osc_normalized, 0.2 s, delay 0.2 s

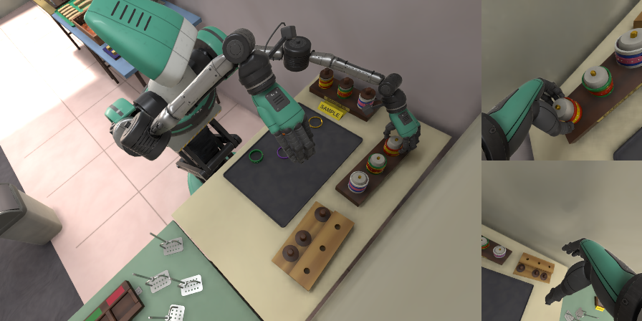R 586 -17 472, 0 0 -100, 99 -17 0, 96, tips 15 -12 123, 21 106 124, 4 106 125, -13 107 122, -28 104 102. L 732 368 80, 0 0 -100, -95 31 0, 55, tips 15 -10 125, 21 -80 125, 4 -79 125, -12 -73 122, -28 -75 110. Base. Camera 816 -288 985, -46 26 -85, 73 66 -20

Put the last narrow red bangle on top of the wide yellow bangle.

[0.000, 0.000, 0.000, 0.000, 0.000, 0.000, -1.00, 0.000, 0.000, 0.000, 0.000, 0.000, 0.000, 0.000, 0.000, 0.000, 0.000, 0.000, 0.000, 0.000, 0.000, 0.000, -0.003, -0.004, 0.065, 0.000, 0.000, 0.000, -0.38, 0.000, 0.029, 0.000, 0.000, -0.038, 0.000, 0.000, -0.035, 0.000, 0.000, -0.035, 0.000, 0.000, -0.036, 0.000, 0.000, 0.000, 0.000]
